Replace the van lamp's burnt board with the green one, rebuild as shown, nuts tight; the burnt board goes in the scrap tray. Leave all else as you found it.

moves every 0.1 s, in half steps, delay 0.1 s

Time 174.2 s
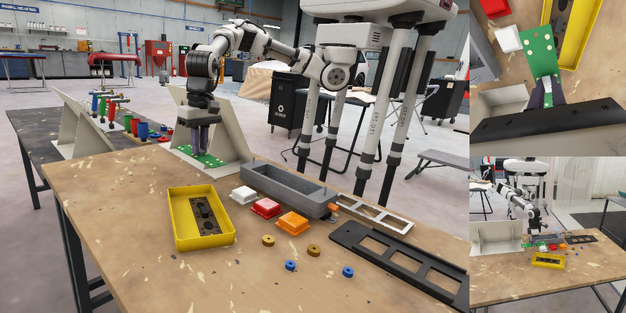C520 R481568430500600500426500433015e509487513

B496530500
B496527500
B497524500
B497521500
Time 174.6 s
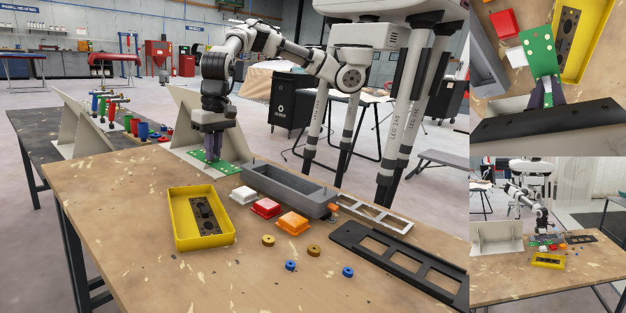C520 R491568422500600500426500433015e518487505

B497517500
B498514500
B499511500
B499507500
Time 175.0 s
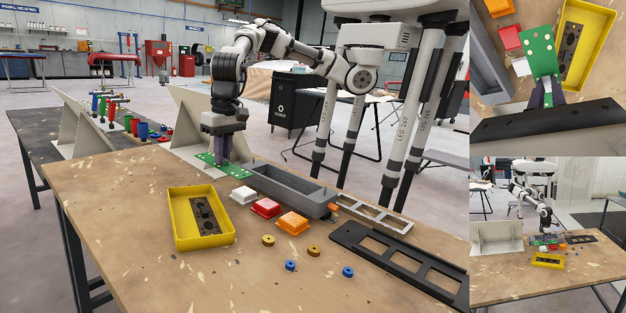C520 R496568417500600500426500433015e522487501

hold
hold
hold
hold
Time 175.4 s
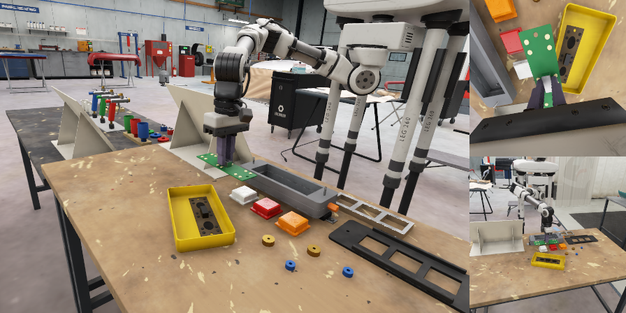C520 R497568417500600500426500433015e523487501

hold
hold
hold
R515500513
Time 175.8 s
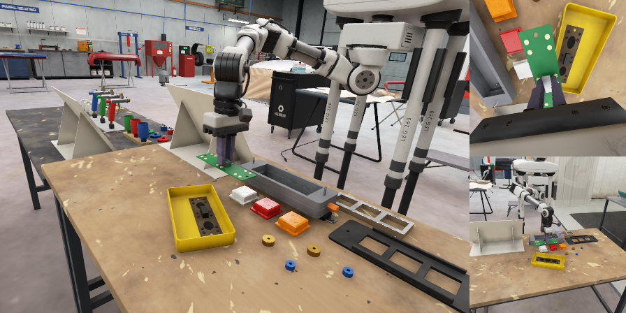C520 R497568417500600500426500433015e523487501

R534500528e500504538
R553498547e503504562
R567500560e506508576
R574500566e508510580
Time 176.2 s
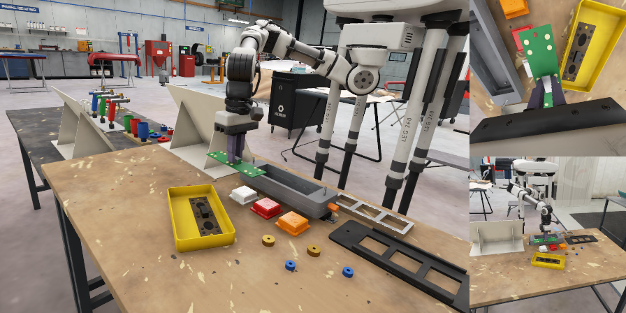C520 R507568426499600500426499433015e524487512

R572500564e514502571
R555500549
R538500534
R519500515
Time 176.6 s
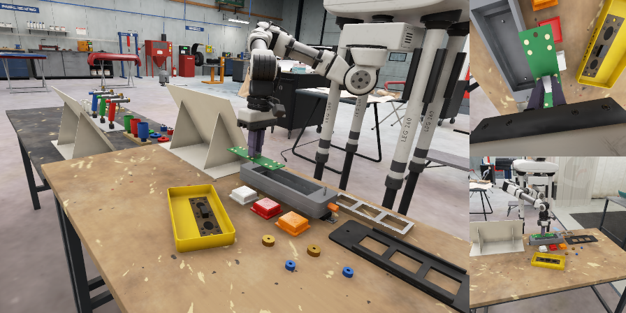C520 R519568436500600500426500433015e527486524

R506500506
R502500500
hold
hold
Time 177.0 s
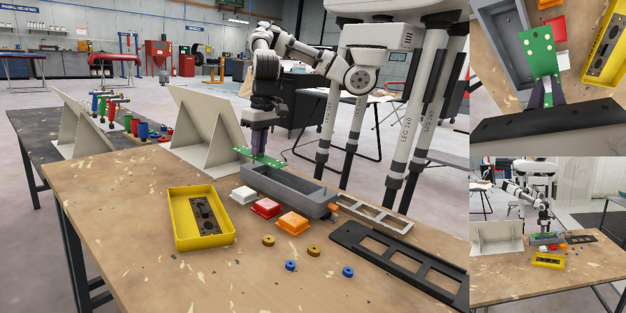C520 R520568437500600500426500433015e527486524

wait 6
R518500503e496514508
R540502504e495526512
R564506507e497520510
R581514508e500504502
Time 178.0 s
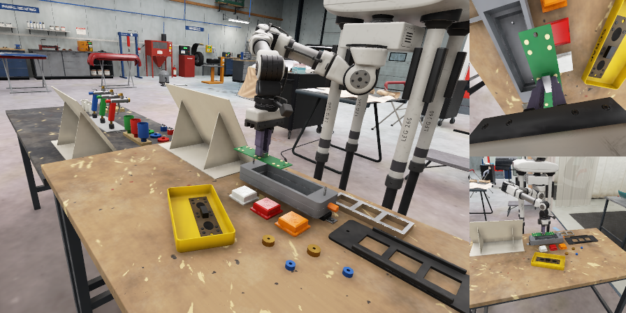C520 R525568437500600500426500433015e526490526

R578538506
R566564504
R540580502
R518584501
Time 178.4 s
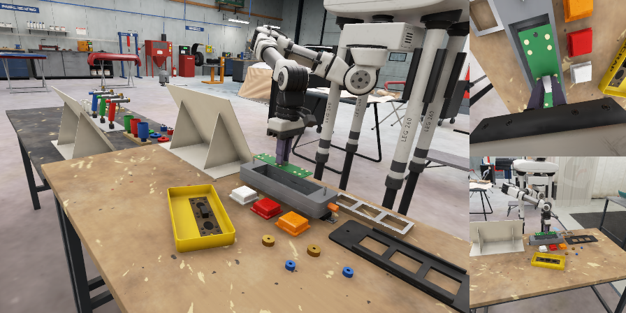C520 R541578439500600500426500433015e524493523

R506568502
R502546500
R500522500
hold
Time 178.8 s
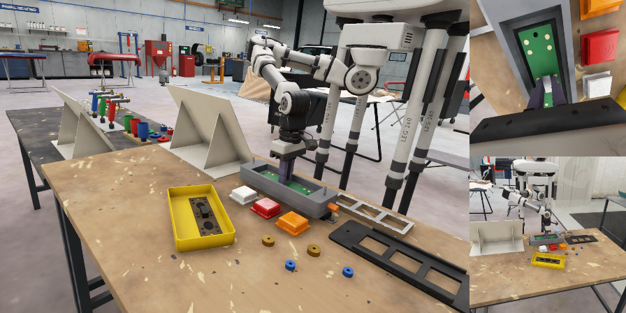C520 R542591439500600500426500433015e522499521

hold
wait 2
R500502500
R498504500
R500504498
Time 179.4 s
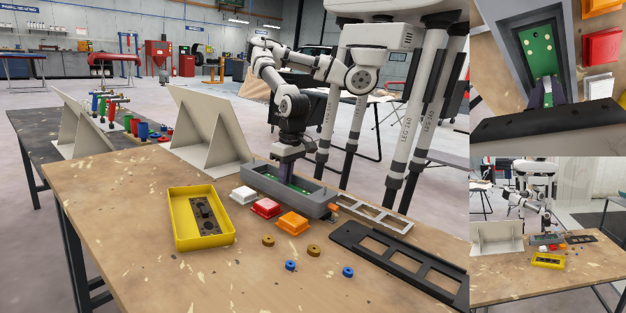C520 R542591439500600500426500433015e522500521

R500506500
R500510500
R500512500
R500512500
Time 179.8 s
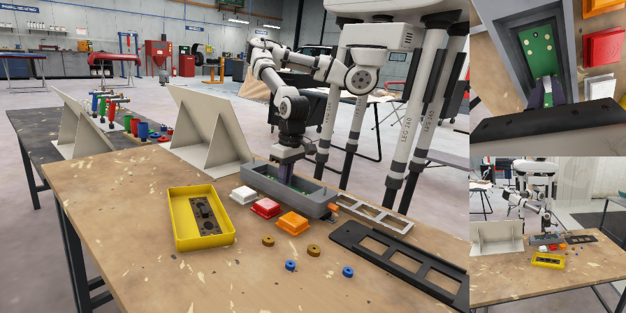C520 R542593439500600500426500433015e522501520

R500510500
R500508500
hold
hold
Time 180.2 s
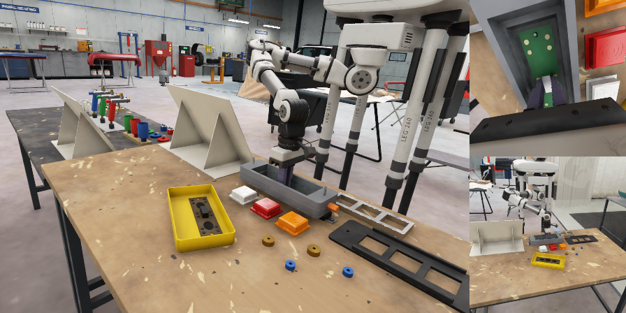C520 R542595439500600500426500433015e522501520

R500500500500500500500
hold
hold
hold
R500500500500500500513
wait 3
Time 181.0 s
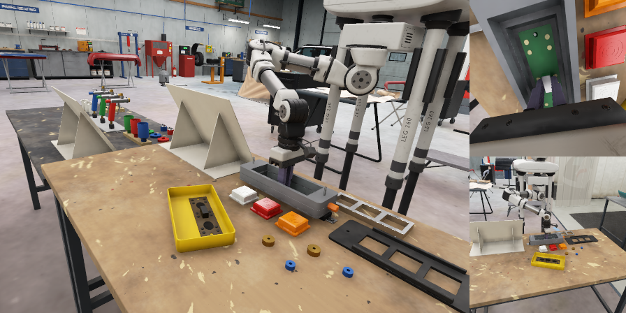C520 R542595439500600500425500433025e522501521

R500498500
R500484500
R500462500
R500432500
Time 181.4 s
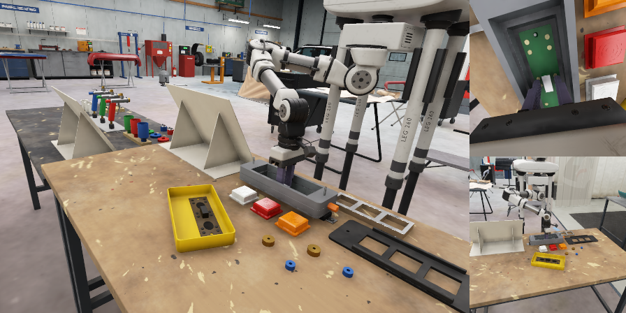C520 R542592439501600500425500433028e523499521

R502412500500502500500
R520416495500516500500
R543436488500534500500
R571464478500562500500
